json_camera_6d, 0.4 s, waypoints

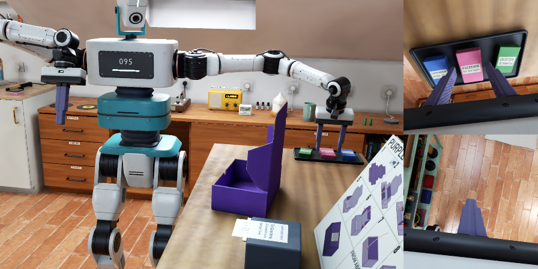R -445 -43 1272, -6 100 -6, -99 -5 10, 0. L 484 51 1544, 3 84 55, -98 -7 16, 66. Base. Camera 1350, 2 -96 -28
{"right": {"position": [-0.445, -0.043, 1.272], "rotation": [-0.100, -0.069, -0.993, -0.993, -0.050, 0.104], "gripper": 0.000}, "left": {"position": [0.484, 0.051, 1.544], "rotation": [-0.175, 0.541, -0.823, -0.984, -0.073, 0.162], "gripper": 0.066}, "base": [0.000, 0.000, 0.000]}

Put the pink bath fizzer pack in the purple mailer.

{"right": {"position": [-0.445, -0.043, 1.271], "rotation": [-0.100, -0.069, -0.993, -0.993, -0.050, 0.104], "gripper": 0.000}, "left": {"position": [0.484, 0.062, 1.552], "rotation": [-0.169, 0.541, -0.824, -0.985, -0.068, 0.157], "gripper": 0.063}, "base": [0.000, 0.000, 0.000]}
